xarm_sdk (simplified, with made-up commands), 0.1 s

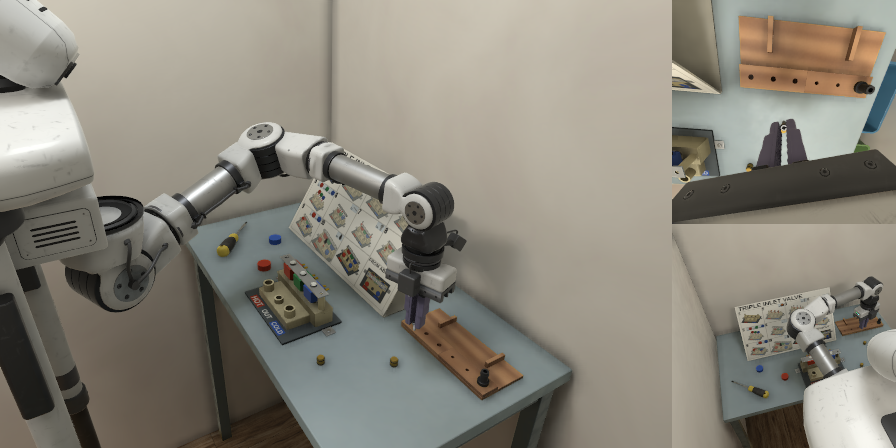R 691 -233 88, 0 -1 -100, 31 -95 1, 9. Base. Camera 208 -751 646, 46 75 -47, 86 -51 1
arm.set_servo_cartesian([691.2, -233.1, 88.4, 179.7, 0.3, 18.1])
arm.set_gripper_position(69)
base.move(0.0, 0.0, 0.0)

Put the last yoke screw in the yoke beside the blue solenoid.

arm.set_servo_cartesian([662.9, -185.0, 104.4, 180.1, 0.6, 32.8])
arm.set_gripper_position(48)
base.move(-0.1, 0.1, 0.0)
